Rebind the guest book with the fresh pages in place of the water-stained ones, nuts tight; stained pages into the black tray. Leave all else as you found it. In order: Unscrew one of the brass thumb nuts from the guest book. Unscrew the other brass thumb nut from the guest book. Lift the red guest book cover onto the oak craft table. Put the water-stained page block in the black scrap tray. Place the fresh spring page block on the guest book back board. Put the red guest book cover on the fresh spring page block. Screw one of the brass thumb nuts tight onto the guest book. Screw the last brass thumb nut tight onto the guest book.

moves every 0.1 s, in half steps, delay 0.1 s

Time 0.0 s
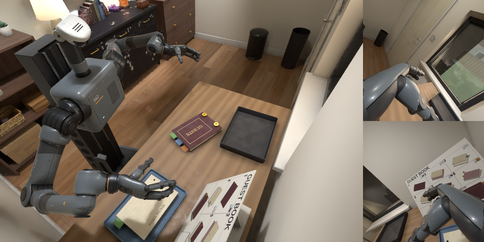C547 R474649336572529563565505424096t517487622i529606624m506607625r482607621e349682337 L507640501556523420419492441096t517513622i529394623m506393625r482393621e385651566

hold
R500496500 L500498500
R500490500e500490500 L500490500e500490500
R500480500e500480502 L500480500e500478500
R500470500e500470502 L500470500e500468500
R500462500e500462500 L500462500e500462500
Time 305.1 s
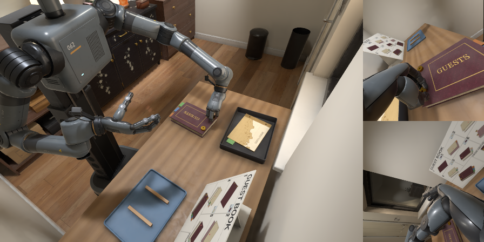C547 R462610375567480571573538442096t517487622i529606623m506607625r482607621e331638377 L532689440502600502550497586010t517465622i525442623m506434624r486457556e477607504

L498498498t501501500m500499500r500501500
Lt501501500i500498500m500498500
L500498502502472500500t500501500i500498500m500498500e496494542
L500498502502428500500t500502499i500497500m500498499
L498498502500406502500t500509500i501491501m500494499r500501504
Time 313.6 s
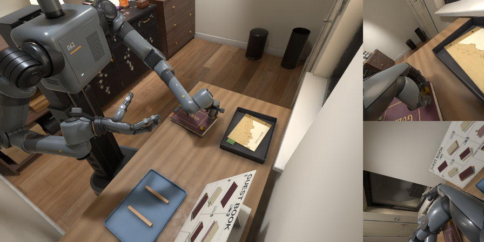C547 R462610374567480571573538442096t517487622i529606623m506607625r482607621e331637377 L532688438499600498454498411020t517471624i525435625m506435625r487460566e461629483

Lt504469486i499515494m500514493r500500497
Lt505461480i498522492m500521490
L500498500498502500500t505464481i498520492r500500497
Lt505464481i498521492m500522490r500500497
L500498502500526500500
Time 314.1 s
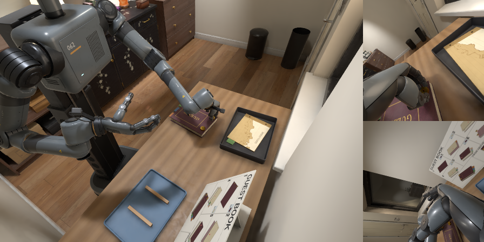C547 R463610374567480571573538442096t517487622i529606623m506607625r482607621e331637377 L533688437499600498454497411014t517466622i525436624m506435624r487460563e461629482

L500498502500568498500r500500497e501510577
L498498502498598498500
L495498503498608498500
L495498503498612498500r500499498e501482615
L493498503498612498500
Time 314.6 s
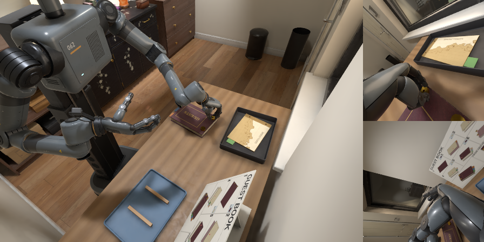C547 R463610375567480571573538442096t517487622i529606623m506607625r482607621e331637377 L532689438497600500404497474014t517466622i525437624m506435624r487459559e461629507

L493498503498612498500
L496498501498612498500r500499499e517442577
L497498504498608498500
L497498504498600500500
L498498502498592500500
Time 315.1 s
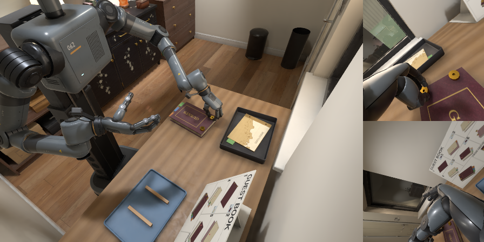C547 R463610375567480571573538442096t517487622i529606623m506607625r482607621e331637377 L532689438498600503420497560014t516466622i525437624m506435624r487458557e464618523

L500498502498582500500
L501498504498572500500
L503498505500568500500
L504498503500570498500
L502498500498574500500
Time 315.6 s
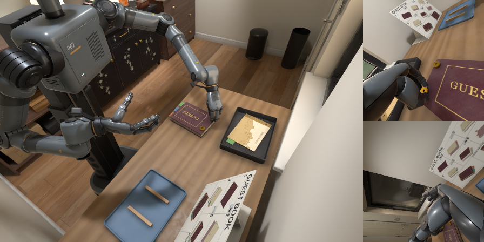C547 R462610374567480571573538442096t517487622i529606623m506607625r482607621e331637377 L532689439500600504479497598013t516466622i525437624m506435624r487458557e474603521

L504498501500580500500
L504500499500590500500
L504500499500594500500t505470487i499517494m500518492r500499499
L500498498500564500500t502488496i499507498m500507497r500500499
L500498498500526500500t500501500i500499500m500499500r500501500
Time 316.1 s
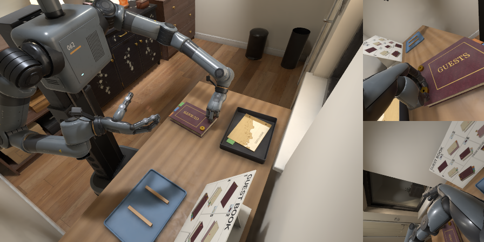C547 R462610374567480571573538442096t517487622i529606623m506607625r482607621e331637377 L532689439502600502553498585014t517466622i525437624m506435624r486457557e478606501

Lr500501501
L500498502500494500500t499501500i500498500m500498500
L498498500502460500500t499501500i500498500m500498500e496496558
L498498500502420502500t500505500i500495500m500495500r500500501
L496498501500408502500t500509500i501493500m500494500r500501505
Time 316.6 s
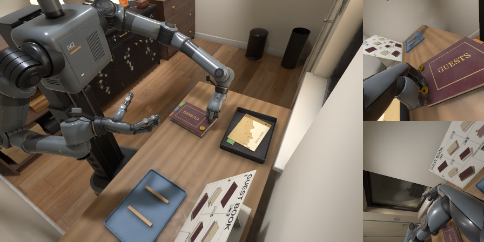C547 R463610374567480571573538442096t517487622i529606623m506607625r482607621e331637377 L532688439502600503540496591020t516470623i525433624m506432625r487458557e478606501

L495498503498416502500i501493500m500497500r500501505e486480583
L496500501498422502500t500505501i500498500r500501506
L496500497498426502500i500501500m500501500r500501505e485488548
L495500495498430502500e472524540
L495500495498430502500e459556530
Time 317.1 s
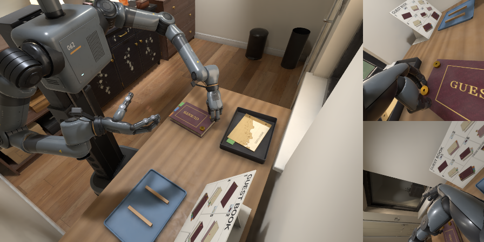C547 R463610374567480571573538442096t517487622i529606623m506607625r482607621e331637377 L532688439499600503467497594033t516478624i526428624m506428625r487460565e475602521

L498500498500424500500r500500501
L502498498500414500500
L502500498500406500500
L502500498502396500500
L504500499502390500500
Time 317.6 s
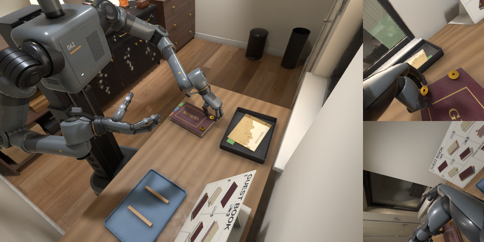C547 R462610375567480571573538442096t517487622i529606623m506607625r482607621e331637377 L531688438497600501407496536033t516478624i526429624m506428625r487460566e462622522

L504500499502388500500e485554421
L502502500502388500500
L504500501504388501500
L502502500504388503500e503512383
L502502498504388503500
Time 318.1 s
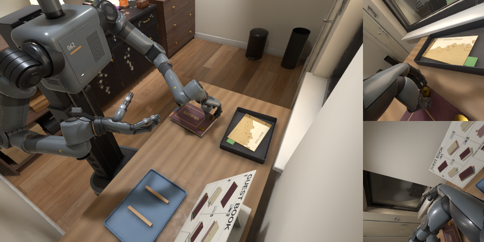C547 R462610375567480571573538442096t517487622i529606623m506607625r482607621e331638377 L532688438497600498415497447033t516478624i526429624m506428625r487460566e459632503

L500502498504404503500e511482397
L496502499504446503500
hold
hold
hold
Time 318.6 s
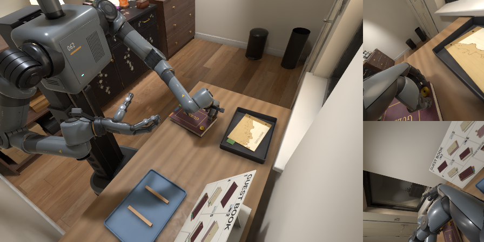C547 R463610374567480571573538442096t517487622i529606623m506607625r482607621e331638377 L532688438498600498455497411033t516478624i526429624m506428625r487460566e461630484

hold
L501502496t500498500i500501500m500502500
L501502494500500498500t500492500i499506500m500507500
L499502496t500488500i499511500m500511500
Lt501495499i500501500m500502499
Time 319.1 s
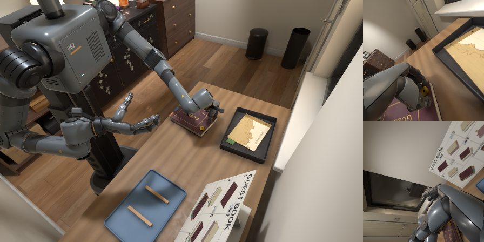C547 R463610374567480571573538442096t517487622i529606623m506607625r482607621e331638377 L532688437499600498454498411025t516474624i525432625m506432625r487460566e461630483

Lt502484495i500506498m500507497r500499498
Lt504471487i499512495m500513493r500500497
Lt504470486i499515494m500515493
L502498500500508500500t503473489i499515495m500515494r500500497
L502498502498546500500t503473489i499515495m500515494r500500497
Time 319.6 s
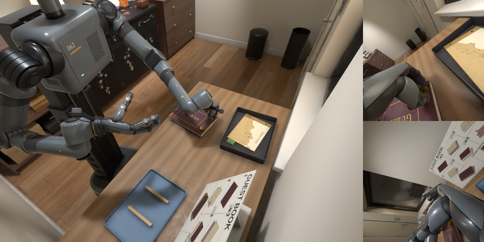C547 R463610374567480571573538442096t517487622i529606623m506607625r482607621e331638377 L532689437499600498454498411014t517466622i525435623m506435623r487460564e461630483

L500496502498586498500t504471487i499516495m500516494e498510597
L497498504500606498500t504468484i499517494m500517492r500500497
L495498503498612498500t505464481i498519493m500519491e501486617
L495498503498612498500t505463480i498520492r500499497
L495496503498612498500
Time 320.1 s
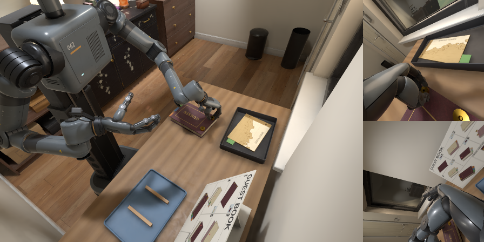C547 R463610374567480571573538442096t517487622i529606623m506607625r482607621e331637377 L532689438498600500404498474013t517466622i525436624m506436624r487460559e461630505

L495496503498612500500m500520491r500499498e514448587
L495496503498612500500
L497498504498604500500
L498498502498598500500t506464481m500520490r500499499
L500498502498586500500
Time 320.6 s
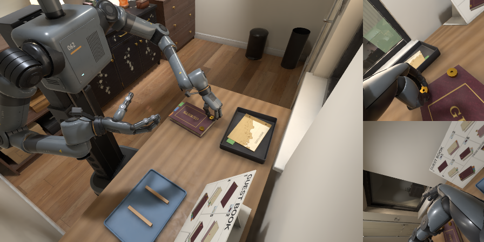C547 R463610375567480571573538442096t517487622i529606623m506607625r482607621e331638377 L531689438498600503432496573013t516466622i525436624m506435624r487458557e467613525

L501498504498574500500
L503498505498568500500
L503498505500568498500
L504498503500572498500
L504498501500576500500e510524443
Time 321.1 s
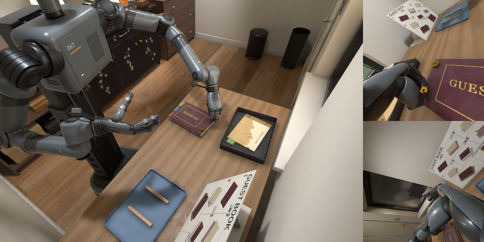C547 R462610374567480571573538442096t517487622i529606623m506607625r482607621e331638377 L532689439500600503492497600013t516466622i525436624m506436624r486458556e475604518

L504498501500582500500
L504498501500590500500
L502498498500586500500t504475489i499514495m500514494
L500498498500552500500t501494498i500503499m500503499
Lt500501500i500499500m500499500
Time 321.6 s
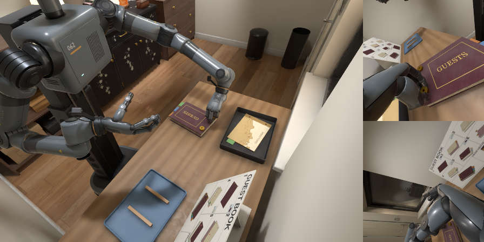C547 R463610374567480571572538442096t517487622i529606623m506607625r482607621e331638377 L532689439501600502557498582014t516466622i525436624m506435624r486458556e478607496

L500496502t500501500i500498500m500498500
L500496502500486500500t499501500i500498500m500498500
L500498502500446500500t500502500i500498500m500498500
L498498502502414502500t500508500i501494500m500495500r500501502e482498611
L495498503500408502500t501510501i501493501m500496500r500501505
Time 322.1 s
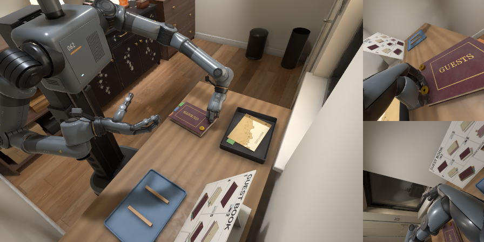C547 R463610374567480571573538443096t517487622i529606623m506607625r482607621e331638377 L532689439501600503535496594021t516469622i526431624m506432625r486458556e477607503

L496498501498414502500t501507501i501494500m500498500r500501505
L496500499498420502500i500499500r500501506
L496500497498426502500i500503500r500501505
L497500495498430502500r500501505e477516533
L497500495498430500500
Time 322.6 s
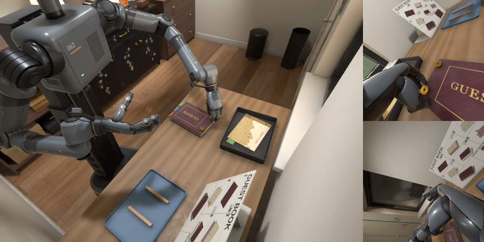C547 R463610374567480571573538443096t517487622i529606623m506607625r482607621e331638377 L532688439498600503456496590032t517477623i526428625m506429625r487460565e472606524

L496500497500422500500
L498500498500412500500
L503500496500402500500
L505500497500394500500
L504500499502388500500e479558432
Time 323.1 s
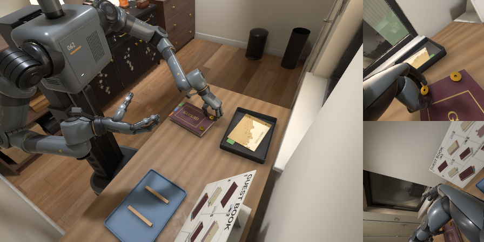C547 R462610375567480571573538442096t517487622i529606623m506607625r482607621e331638377 L531688438497600500404497529032t517477623i526429625m506429625r487460567e462623521

L504500501502386500500
L504500499504388501500
L502502498504388503500e500524389
L502502498504388503500
L502502498504390501500
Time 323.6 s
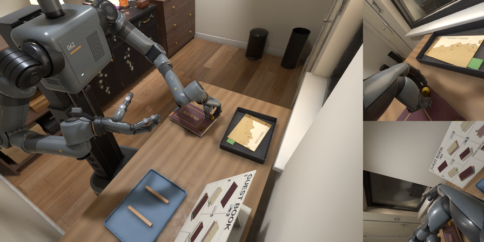C547 R462610374567480571573538442096t517487622i529606623m506607625r482607621e331637377 L532688438498600497420496441032t517477623i526429625m506429625r487460567e460631501

L498502500504420501500
hold
L498500502502492500500
hold
Li500501500m500501500
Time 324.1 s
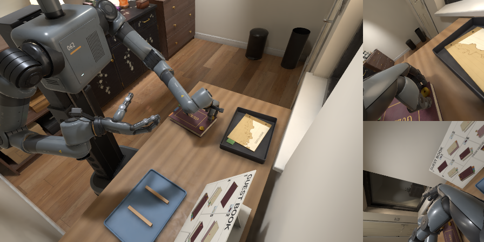C547 R462610374567480571573538442096t517487622i529606623m506607625r482607621e331637377 L532688438499600498454498411032t517477623i526429625m506429625r487460567e460630483

L501500496t500494500i499507500m500507500
L499502494500500502500t500489500i499511500m500511500
L499502496t500492499i500504499m500503499r500500499
L498500498500498500500t502479494i499510497m500509496r500500497
Lt504466484i499517493m500515491
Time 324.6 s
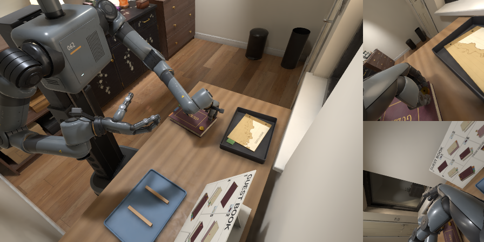C547 R463610374567480571573538442096t517487622i529606623m506607625r482607621e331637377 L532689438498600498455497411018t517470623i525435625m506435625r487460566e460630482

L500498500500500500500t505461479i498522491m500520490r500500497
Lt505464481r500500497
L500498502500502500500t506463481i498523491m500520491r500500497
L500498502498534500500r500500497
L500498502498576500500t506463480r500500497e499510589
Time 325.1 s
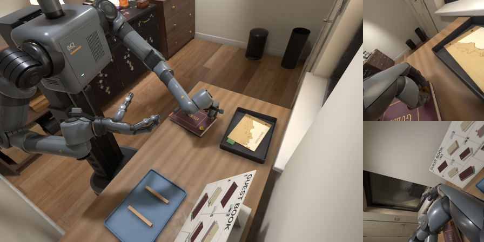C547 R463610374567480571573538442096t517487622i529606623m506607625r482607621e331637377 L532689437498600498452498412013t516466622i525436624m506437623r487460561e460630482

L497498504498602498500
L495498503498610498500r500499498
L495498503498612498500e502478613
L495496503498612498500
L495496503498612498500i498522491r500499498
